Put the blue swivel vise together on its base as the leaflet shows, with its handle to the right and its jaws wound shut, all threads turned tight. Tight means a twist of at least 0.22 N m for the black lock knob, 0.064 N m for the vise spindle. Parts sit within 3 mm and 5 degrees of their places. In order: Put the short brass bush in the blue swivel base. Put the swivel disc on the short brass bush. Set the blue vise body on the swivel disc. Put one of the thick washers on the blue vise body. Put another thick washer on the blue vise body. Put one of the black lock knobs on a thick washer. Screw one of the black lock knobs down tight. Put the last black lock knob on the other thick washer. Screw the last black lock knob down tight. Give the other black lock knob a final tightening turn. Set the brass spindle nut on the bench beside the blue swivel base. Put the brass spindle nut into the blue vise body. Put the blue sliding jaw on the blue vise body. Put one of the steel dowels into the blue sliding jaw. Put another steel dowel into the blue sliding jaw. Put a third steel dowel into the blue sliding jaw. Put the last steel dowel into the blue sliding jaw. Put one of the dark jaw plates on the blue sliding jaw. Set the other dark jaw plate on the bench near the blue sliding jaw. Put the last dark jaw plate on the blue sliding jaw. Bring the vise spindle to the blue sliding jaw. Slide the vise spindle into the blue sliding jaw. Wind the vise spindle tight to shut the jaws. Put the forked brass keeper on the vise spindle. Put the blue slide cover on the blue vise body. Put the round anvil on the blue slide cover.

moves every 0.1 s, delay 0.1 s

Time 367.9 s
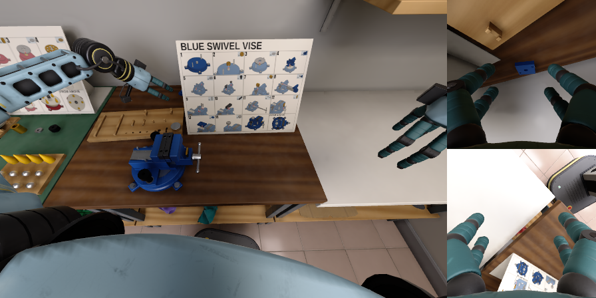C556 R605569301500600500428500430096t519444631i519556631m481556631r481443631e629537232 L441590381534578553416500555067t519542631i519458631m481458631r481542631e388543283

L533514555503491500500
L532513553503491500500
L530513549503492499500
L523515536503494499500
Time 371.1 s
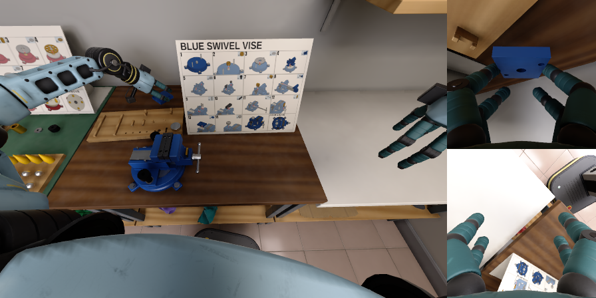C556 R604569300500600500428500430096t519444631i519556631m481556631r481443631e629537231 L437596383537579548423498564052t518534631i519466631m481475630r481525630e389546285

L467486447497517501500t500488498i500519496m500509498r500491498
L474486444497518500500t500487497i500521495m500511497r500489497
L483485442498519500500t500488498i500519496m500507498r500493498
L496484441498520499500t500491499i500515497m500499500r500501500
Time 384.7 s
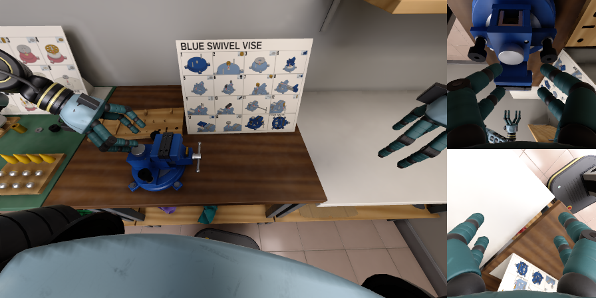C556 R605569301500600500428500430096t519444631i519556631m481556631r481443631e629537232 L442576313559581501497501600048t519532631i519468631m481468631r481531631e378558245

L486480534500500531500
L486481534500500532500
L487482532500499531500
L488485529501499528500e519475543
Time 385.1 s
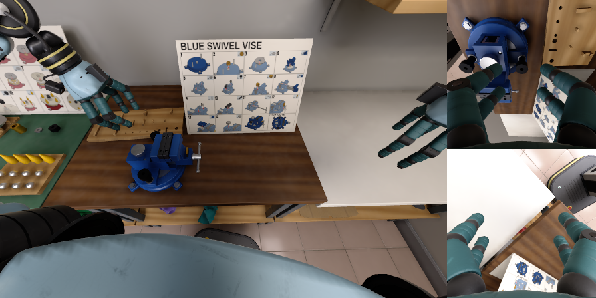C556 R605569301500600500428500430096t519444631i519556631m481556631r481443631e629537232 L436570325524597500497501600048t519532631i519468631m481468631r481532631e380547266

L491494521501500520500e514481527
L494503512501500513500e508490514
L496506504
hold
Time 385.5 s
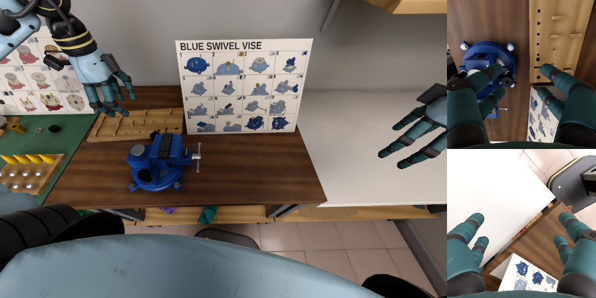C556 R604569301500600500428500430096t519444631i519556631m481556631r481443631e629537232 L433568332501600500497500600048t519532631i519468631m481468631r481532631e385540277

hold
hold
hold
hold
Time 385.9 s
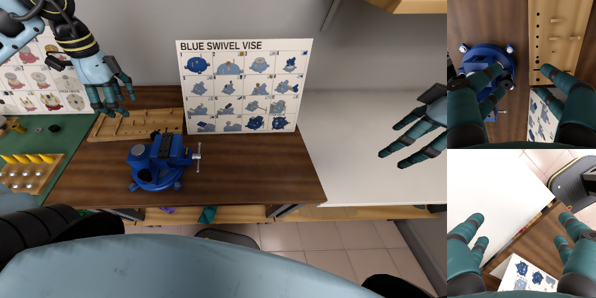C556 R604569301500600500428500430096t519444631i519556631m481556631r481443631e629537232 L432569332500600500496500600048t519532631i519468631m481468631r481532631e385540278

L500500499
hold
hold
hold
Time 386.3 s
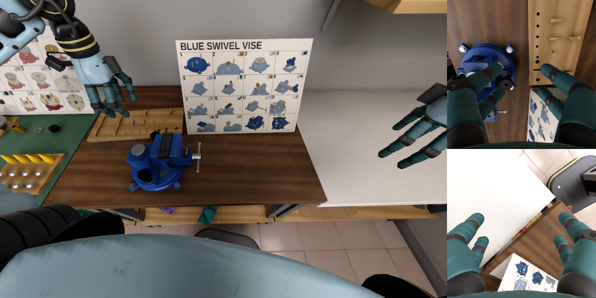C556 R604569301500600500428500430096t519444631i519556631m481556631r481443631e629537232 L432569332500600500496500600048t519532631i519468631m481468631r481532631e385541278

done
